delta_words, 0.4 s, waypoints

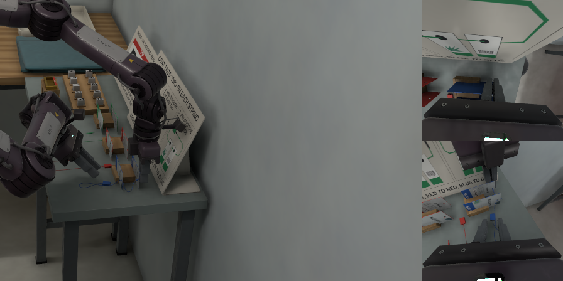R -183 1006 1541, 71 71 2, 3 0 -100, 22. L -55 1014 1542, 0 100 -1, 31 -1 -95, 3. Base. Camera 1050, 6 50 87, 99 -12 0

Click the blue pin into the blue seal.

R right 0 L right 10 up 3 away 7 tipaway 0 open 2 B500500500
